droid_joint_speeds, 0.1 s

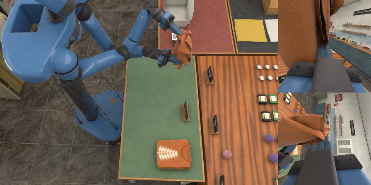R joints -43 61 81 -78 -96 -52, 654 16 715, 73 -65 -22, 16 -14 98, 5. L joints -22 17 106 13 -23 -11, 672 -41 527, 88 -45 18, -45 -89 0, 4. Torso joints 819. Base. Camera 508 -812 1699, -6 43 -90, 100 3 -5

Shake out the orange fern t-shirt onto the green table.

[0.00, 0.00, 0.00, 0.00, 0.00, 0.00, 0.98, 0.00, 0.00, 0.00, 0.00, 0.00, 0.00, 0.93, 0.000, 0.000, 0.000, 0.00]
